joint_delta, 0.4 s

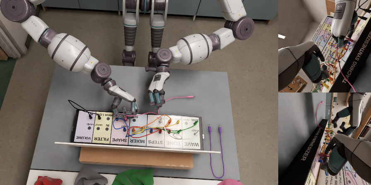R joints 73 49 -101 107 -36 -24 38, 686 -67 91, 88 4 -48, 0 100 10, 4, tips 24 41 133, 26 76 135, 8 55 90. L joints 34 40 -64 118 -48 -63 60, 634 95 131, 78 26 -57, -63 40 -67, 7, tips 24 -39 133, 26 -78 135, 9 -54 93. Torso joints 552. Base. Camera 1063 -10 1194, -43 0 -90, -5 100 3

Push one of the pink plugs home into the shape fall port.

R507501497502510501495501t500499500i500500501m500500502 L499500500499500500500501t500500501i500499500m500500499 B500500500
